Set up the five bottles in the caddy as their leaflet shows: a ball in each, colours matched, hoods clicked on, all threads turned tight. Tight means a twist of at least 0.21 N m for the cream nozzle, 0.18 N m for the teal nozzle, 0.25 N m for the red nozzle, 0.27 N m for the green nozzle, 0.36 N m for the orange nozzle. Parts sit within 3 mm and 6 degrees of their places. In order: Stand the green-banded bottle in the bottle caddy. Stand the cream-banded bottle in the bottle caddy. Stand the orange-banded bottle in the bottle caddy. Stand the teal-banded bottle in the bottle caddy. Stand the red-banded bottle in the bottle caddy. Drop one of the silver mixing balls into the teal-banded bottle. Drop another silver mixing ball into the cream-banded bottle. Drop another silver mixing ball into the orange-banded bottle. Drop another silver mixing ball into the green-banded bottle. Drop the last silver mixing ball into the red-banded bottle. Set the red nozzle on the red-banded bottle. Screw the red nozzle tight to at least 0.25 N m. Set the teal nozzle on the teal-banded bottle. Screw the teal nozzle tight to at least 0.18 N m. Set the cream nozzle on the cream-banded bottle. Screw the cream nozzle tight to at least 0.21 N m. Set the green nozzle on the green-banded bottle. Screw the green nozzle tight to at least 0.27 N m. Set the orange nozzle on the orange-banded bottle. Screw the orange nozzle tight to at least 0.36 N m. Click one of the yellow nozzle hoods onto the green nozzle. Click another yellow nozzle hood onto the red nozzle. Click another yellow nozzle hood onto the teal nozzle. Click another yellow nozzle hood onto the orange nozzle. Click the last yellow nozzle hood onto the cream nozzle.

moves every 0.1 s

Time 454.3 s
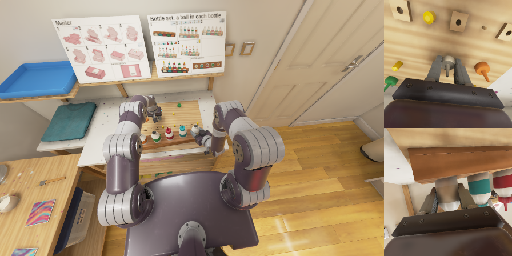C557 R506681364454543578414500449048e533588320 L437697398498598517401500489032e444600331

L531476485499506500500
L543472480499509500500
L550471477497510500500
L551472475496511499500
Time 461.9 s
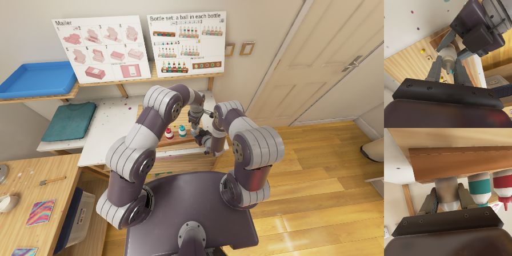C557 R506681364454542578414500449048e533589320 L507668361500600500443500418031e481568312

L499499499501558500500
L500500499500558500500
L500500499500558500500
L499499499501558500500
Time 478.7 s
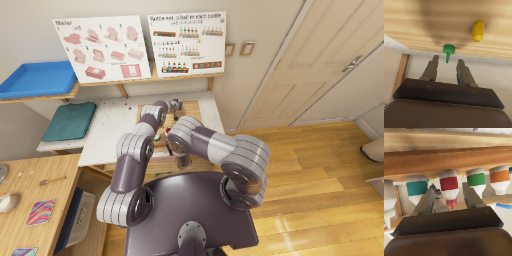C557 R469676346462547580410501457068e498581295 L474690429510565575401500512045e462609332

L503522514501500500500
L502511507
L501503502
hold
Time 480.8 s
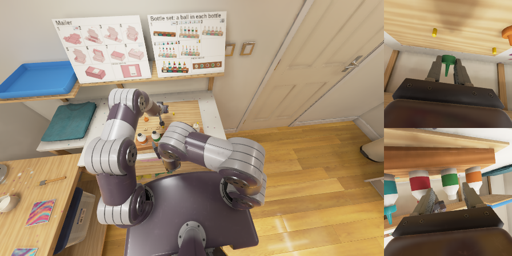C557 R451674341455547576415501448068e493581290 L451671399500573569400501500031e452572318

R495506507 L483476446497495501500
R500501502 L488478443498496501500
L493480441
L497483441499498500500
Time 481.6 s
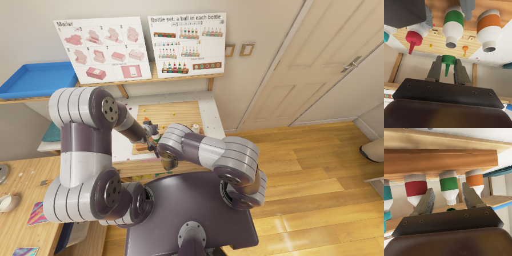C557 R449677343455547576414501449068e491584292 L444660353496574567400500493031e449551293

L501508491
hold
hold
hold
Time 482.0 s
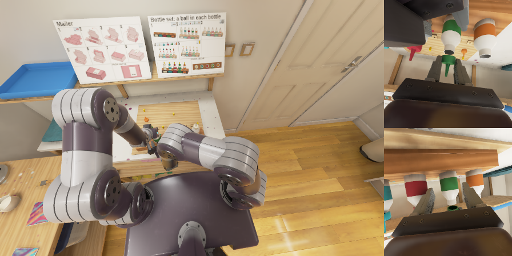C557 R449677343455547576414501449068e491584291 L444662351496575566400500493031e449552293

hold
hold
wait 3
R502499499 L502499499
hold
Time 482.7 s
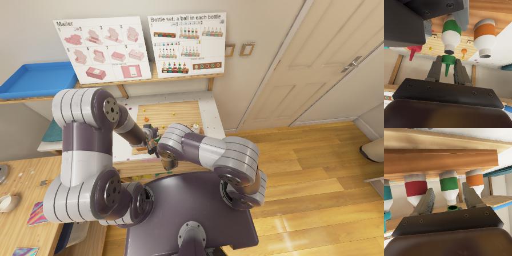C557 R449677343455547576414501449068e491584291 L445662351496575566400500493031e449552293

hold
R501499500
hold
R500500500 L501500500499499500500e501503493
R497502504 L501503502494499500500e501502496
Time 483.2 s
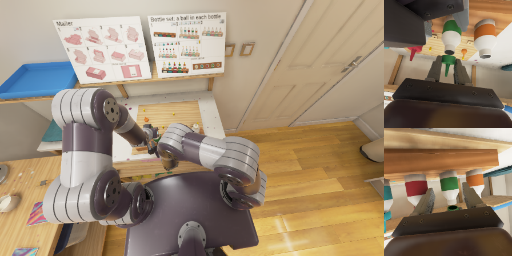C557 R449676343455547576414501449068e492583291 L445661351495575566400500492031e449552292

R494504509500500501500 L502505503489500500500
R490507514 L501505503491500499500
R489510517 L501505500
R491509514 L501502497
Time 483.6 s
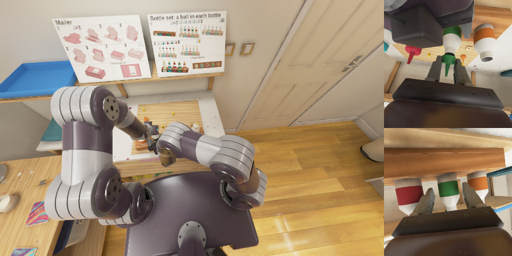C557 R445679349455547576414500449068e490587295 L445663352496582557400500492031e449551294

R495505509 L501501494502501501500
R498502503 L501500494508501501500
R500500500 L502500497514500501500
L502501498516500501500
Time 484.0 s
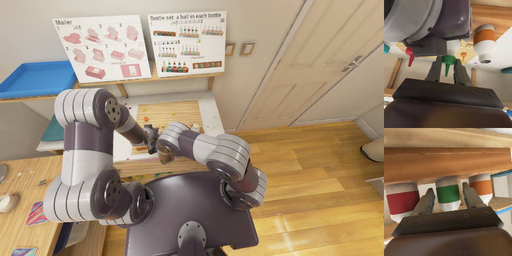C557 R443680352455547576414500449068e490589297 L445664350495575565400500493031e449554294

R501499500 L501502499516500501500
L500501499510500501500
hold
L501499499501500500500
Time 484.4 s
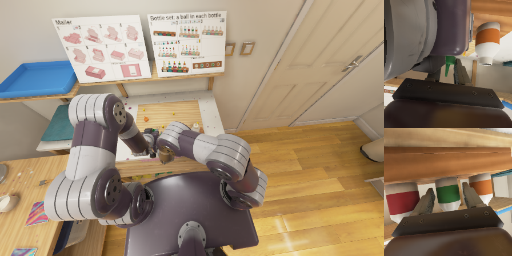C557 R443680352455547576414500449068e490589297 L445665350495565576400500493031e449559297

hold
hold
R501499499500500500472 L501499499500500500513
hold
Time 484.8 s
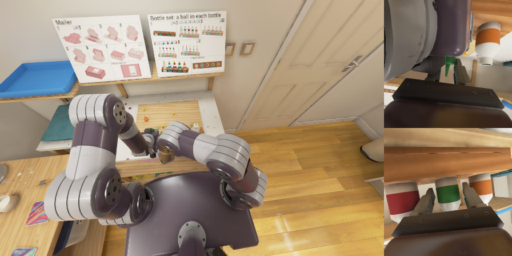C557 R443681352455547576414500449066e490589297 L445665350495564576400500493043e449559297

hold
hold
L501499499499500500500
L501500499492500500500
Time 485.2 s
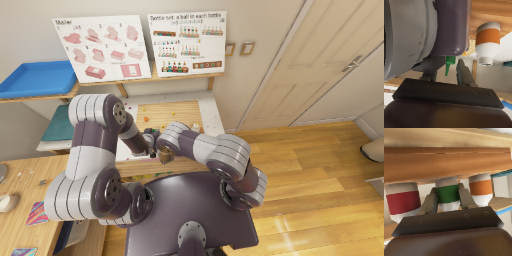C557 R443681352455547576414500449049e490589297 L445665350495565576400500493044e449559297

L501501499483500499500
L502502499475500499500
L502502498472500499500
L502501498479500499500
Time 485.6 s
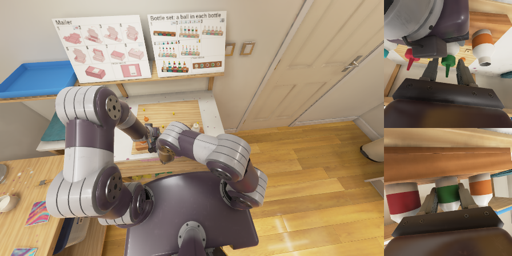C557 R443680352455547576414500449049e490589297 L445666350496586551400499493044e449552295

L501500498488500499500
L501499498493500499500
L500499498494500500500
L501499499493500500500
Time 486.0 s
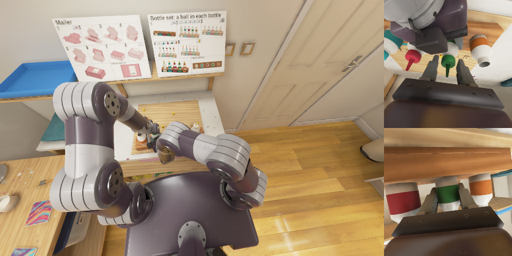C557 R443680352455547576414500449049e490589297 L445666349497593538400500493044e449551297

L501498501493500500500
L501500499494500500500
L503502497494500499500
L503501497494500499500
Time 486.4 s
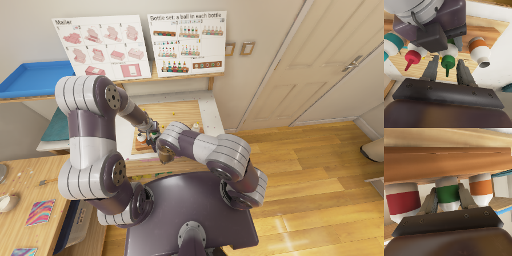C557 R443681352455547576414500449049e490589296 L445667349499596528400501493044e449550300

L501500498491495499500
L500501499484483498500
L500502500481470496500
L501501501486459496500
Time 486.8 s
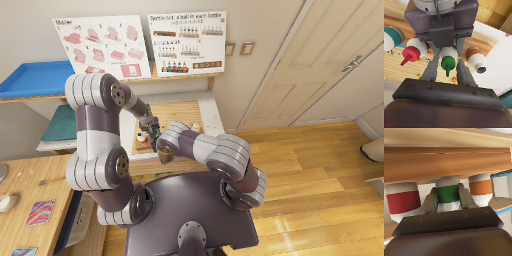C557 R443680352455547576414500449049e490589297 L445667349498600507405501469044e449552306

L501500500493452497500
L501499498498449498500
L501499498500447499500
L501499499500446500500
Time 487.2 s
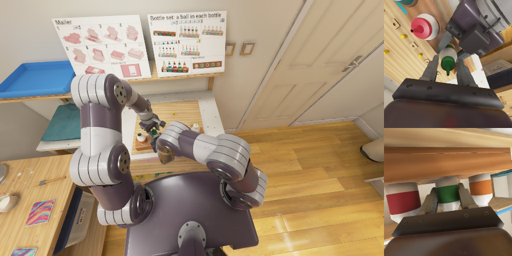C557 R443680352455547576414500449049e490589297 L445667349500600500454500411044e448554308

L501499500500447500500
L502499500500447500500
L501499499500446500500
L501499498501447500500
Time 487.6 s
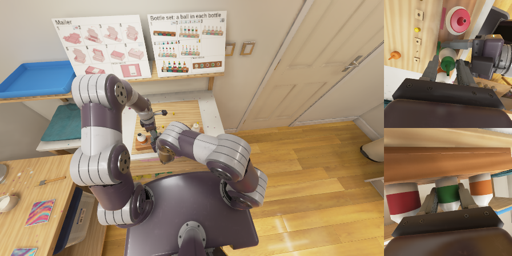C557 R443681352455547576414500449049e490589296 L445667349500600499533499406044e448554308

L501499498501448500500
L501499499500448500500
L501499500500450500500
L501500499500460500500
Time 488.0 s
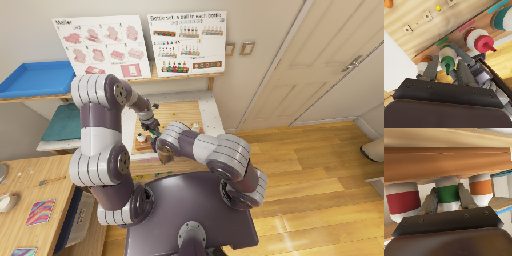C557 R443680352455547576414500449049e490589297 L445667349500600499590500457044e448554308

L501499499500473500500
L501499499500487500500
hold
hold
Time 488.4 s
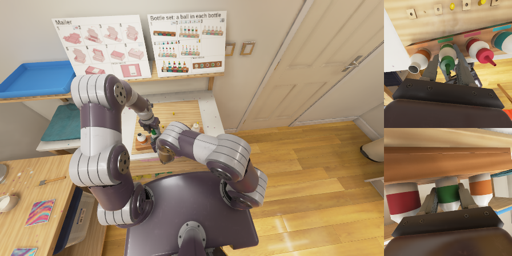C557 R443680352455547576414500449049e490589297 L445667349500600499598499481044e448554308

L501499499500500500477
hold
hold
hold
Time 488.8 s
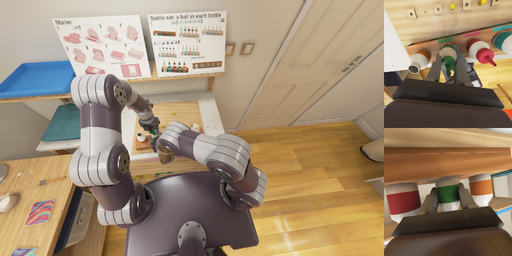C557 R443680352455547576414500449049e490589297 L445667349501600499598499481032e448554308

L502499499501502500500
L502499499501520500500
L501499499500543501500
L501499500500555501500
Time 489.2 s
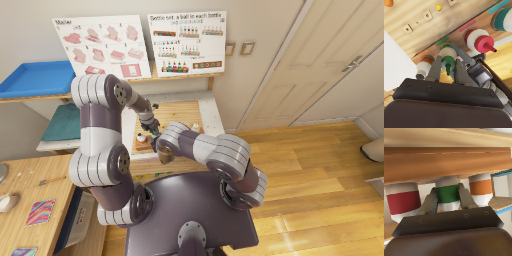C557 R443680352455546576414500449049e490589297 L445667349500600499581500442032e448554308

L502499500500557500500
L502499499501558500500
L501499499501558500500
L501499499500559500500
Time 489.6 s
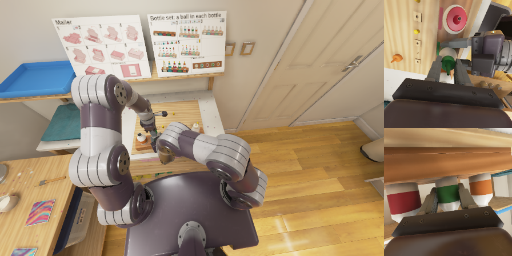C557 R443680352455546576414500449049e490590296 L445668349500600500506500400032e448554308

L501499500500558500500
L502499500501558500500
L502499500501558500500
L502499499500557500500
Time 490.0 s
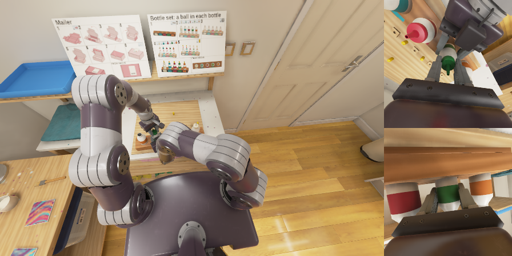C557 R443680352455546576414500449049e490589296 L445668349499600500426499432032e448554308

L501499499500557500500
L501499499500558500500
L502499499500558500500
L502499499500558500500
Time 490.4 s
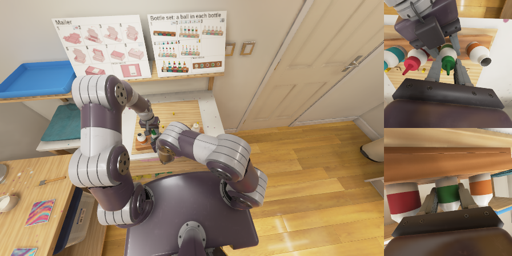C557 R443680352455547576414500449049e490589296 L445668349499600500401499514032e448555308

L502499499500558499500
L501499499500558499500
L501499499500558500500
L502499499500558500500
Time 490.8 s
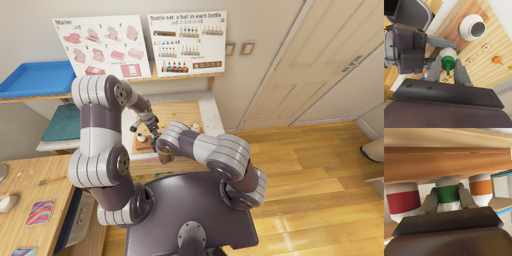C557 R443680352455547576414500449049e490589296 L445668349500600500448500586032e448555307

L502499499500558500500
L502499499500558500500
L501499499500558500500
L501499499500558500500
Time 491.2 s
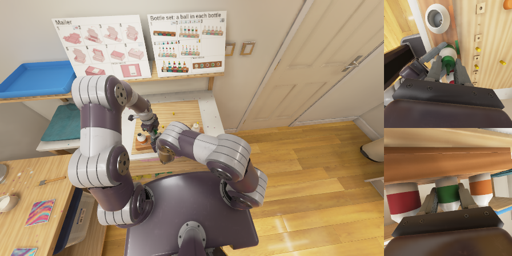C557 R443680352455547576414500449049e490589297 L445668349500600500534500594032e448555307

L501499499500558500500
L502499499500558500500
L502499499500556500500
L502499499500537500500
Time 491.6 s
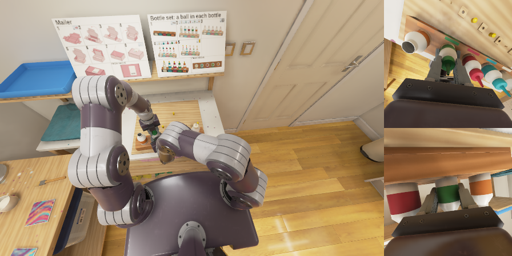C557 R443680352455547576414500449049e490589297 L445668349500600500592500538032e448555308

L501499499500515500500
hold
hold
L502499499500500500510
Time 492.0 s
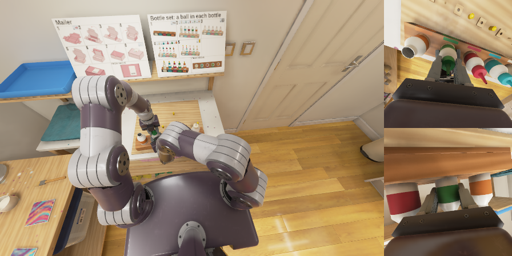C557 R443680352455547576414500449049e490589297 L445668349500600500595500533032e448555308

L502499499500500500509
L501499499500499500500
L501499499500480500500
L501499499500457500500
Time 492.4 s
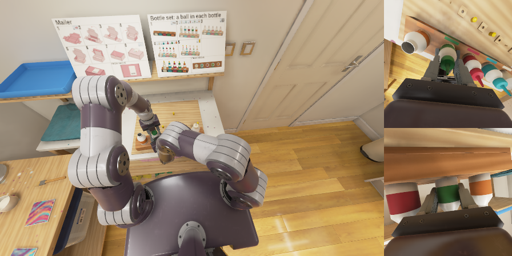C557 R443680352455547576414500449049e490589297 L445668349500600500586500552041e448555308

L501499499500445500500
L501499499500442500500
L501499499500441500500
L501499499500442500500
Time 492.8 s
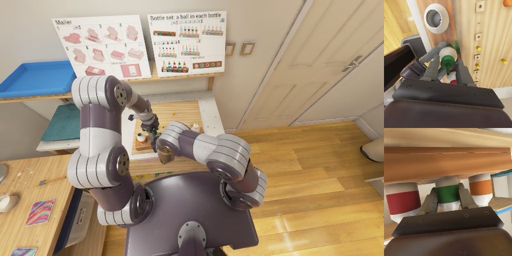C557 R443680352455547576414500449049e490589297 L445668349500600500514500599041e448555307

L501499499500442500500
L501499499500442500500
L501499499500441500500
L501499500500442500500
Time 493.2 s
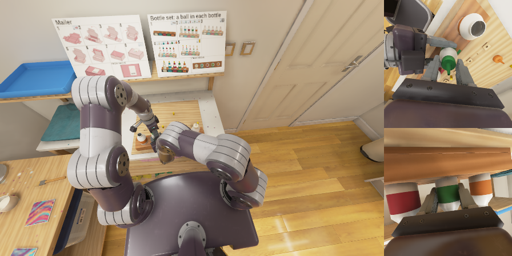C557 R443680352455547576414500449049e490589297 L445668349500600500432500573041e448555307

L501499500500443499500
L501499499500442499500
L501499499500442500500
L501499499500442500500
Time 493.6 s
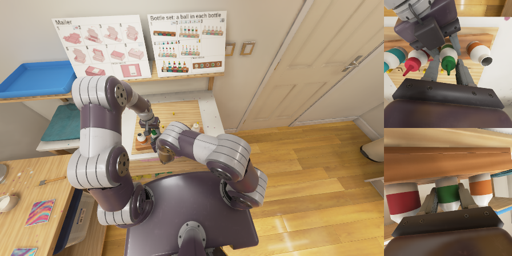C557 R443680352455547576414500449049e490589297 L445668349500600500400500494041e448555307

L501499499500442500500
L501499499500442499500
L501499499500442499500
L501499499500442500500
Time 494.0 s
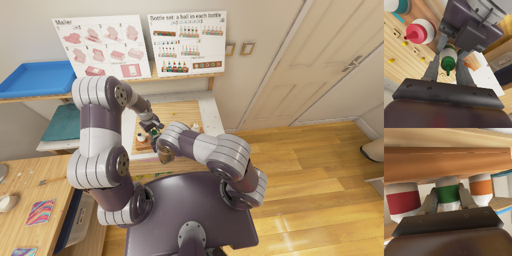C557 R443680352455547576414500449049e490589297 L445668349500600500441500419041e448555307

L501499499500442500500
L501499499500442500500
L501499500500442500500
L501499499500442500500
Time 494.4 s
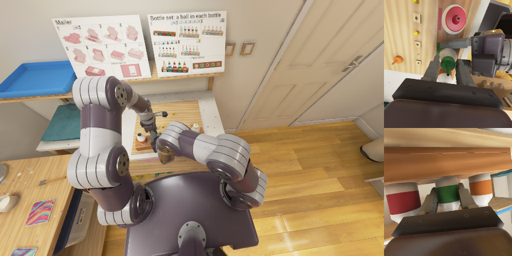C557 R443680352455547576414500449049e490589297 L445668349500600499526499403041e448555307

L501499499500442500500
L501499499501443500500
L501499499501442500500
L501499499500443500500
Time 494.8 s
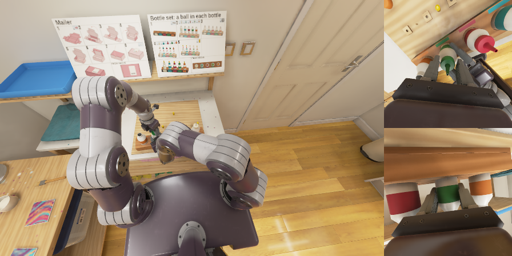C557 R443680352455547576414500449049e490589297 L445668349500600500591500458041e448555307

L501499499500462500500
L501499499500485500500
hold
hold
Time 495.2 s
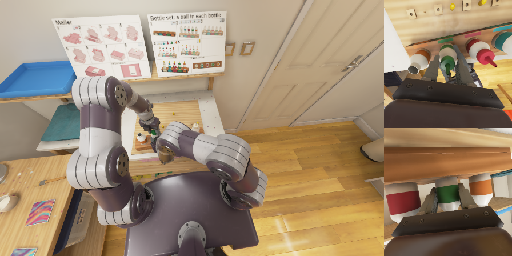C557 R443680352455547576414500449049e490589297 L445668349500600500598500481041e448555307

L502499499500501500481
hold
hold
L501499499
L501499499500509500500
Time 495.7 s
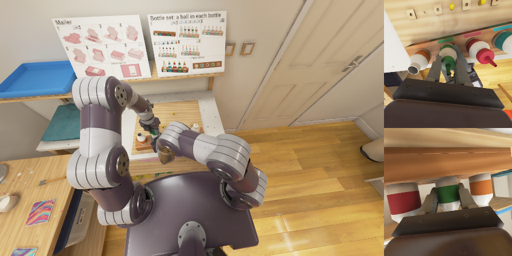C557 R443681352455547576414500449049e490589297 L445668349500600500598500480032e448555307

L501499499500532500500
L501500499500550500500
L501500499500557500500
L501499499501558500500
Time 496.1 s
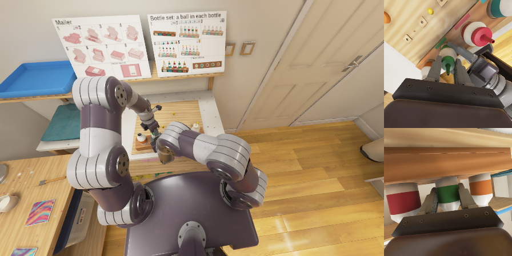C557 R443681352455547576414500449049e490589297 L445668349500600499566499425032e448555307

L502499499501558500500
L502500499500558501500
L501500500500558501500
L501499500500558500500
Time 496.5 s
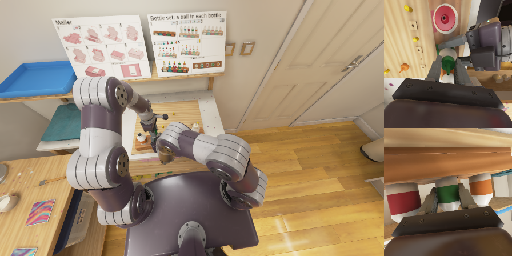C557 R443681352455547576414500449049e490589297 L445668349499600499484499401032e448555307

L501499499501559500500
L501499499501558500500
L501500499500558500500
L502500500500558500500
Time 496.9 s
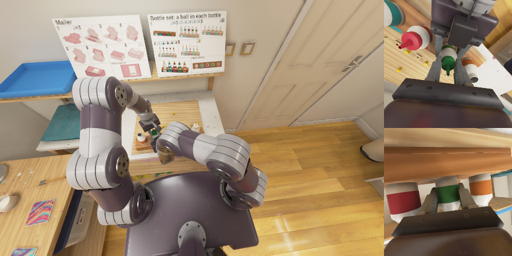C557 R443681352455547576414500449049e490589297 L445668349500600500413499450032e448555307

L502499500500558500500
L502499500500558500500
L502499499500558499500
L502499499500558499500
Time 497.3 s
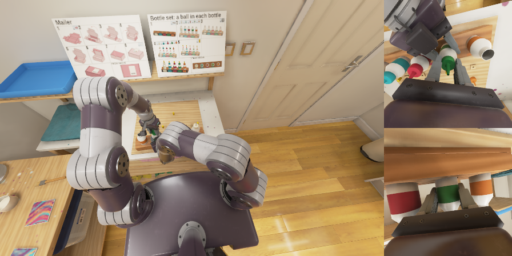C557 R443681352455547576414500449049e490589297 L445668349500600500407500536032e448556307

L502499499500558500500
L502499499500558500500
L502499499500557499500
L501499499500558499500
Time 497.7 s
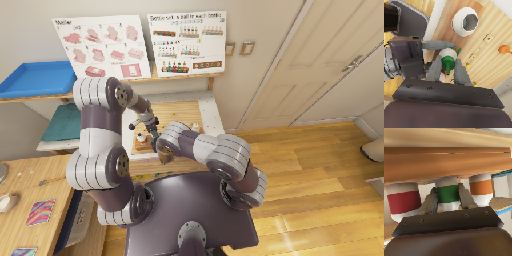C557 R443681352455547576414500449049e490589297 L445669349500600500468500595032e448556307

L501499499500558500500
L502499499500558500500
L502499499500558500500
L502499499500558500500
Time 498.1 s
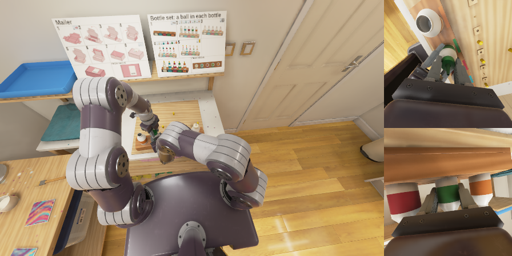C557 R443680352455547576414500449049e490589297 L445669349500600500554500584032e448556307

L502499499500558500500
L501500499500549500500
L501499499500526500500
L501499499500507500500
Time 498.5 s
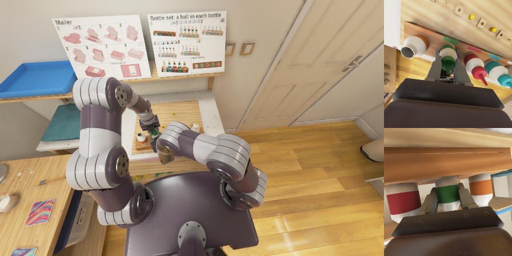C557 R443680352455547576414500449049e490589297 L445669349500600500594500533032e448556307

hold
hold
L502499499500500500510
L502499499500500500509
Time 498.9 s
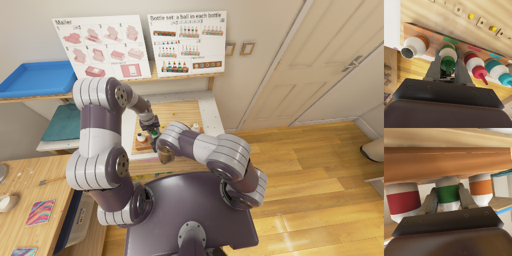C557 R443680352455547576414500449049e490589297 L445669349500600500595500532042e448556307

hold
hold
L501499499500491500500
L501499499500469500500
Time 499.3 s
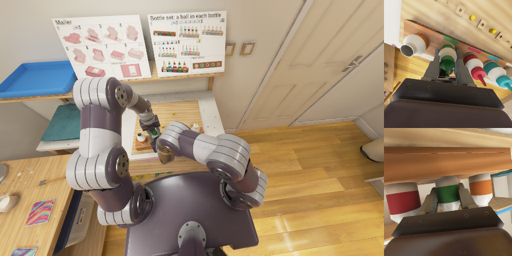C557 R443680352455547576414500449049e490589297 L445669349500600500590500544041e448556307

L501499499500451500500
L501499499500444500500
L501499499500443500500
L501499500500443500500
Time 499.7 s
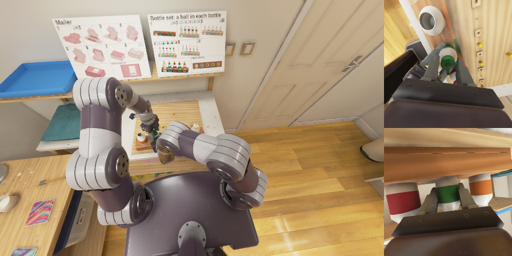C557 R443680352455547576414500449049e490589297 L445669349500600500527500596041e448556307

L501499500500452500500
L501499499500475500500
L501499499500493500500
hold
